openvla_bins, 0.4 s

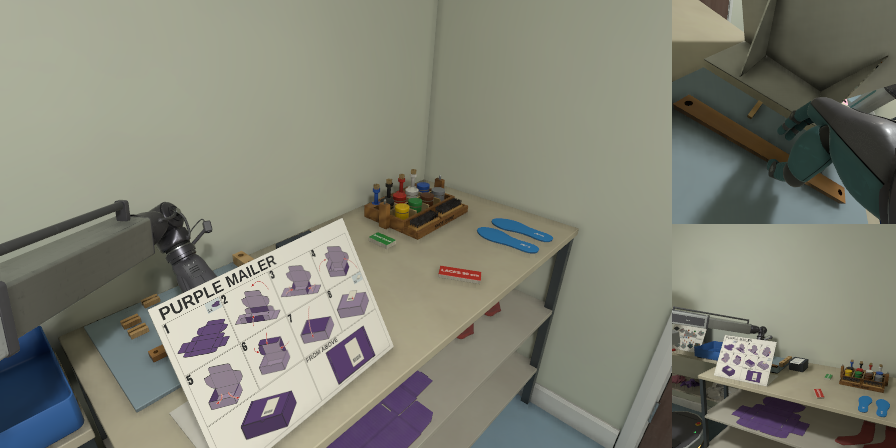R -268 192 983, 12 84 53, 66 33 -68, 40, tips 15 20 122, 23 75 123, 6 75 122, -9 31 78, -19 32 71. Base. Camera 675, -2 -89 -46

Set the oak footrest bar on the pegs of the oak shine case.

128 134 131 128 128 128 111 128 128 128 128 128 128 128 128 128 128 128 128 128 128 128 128 128 128
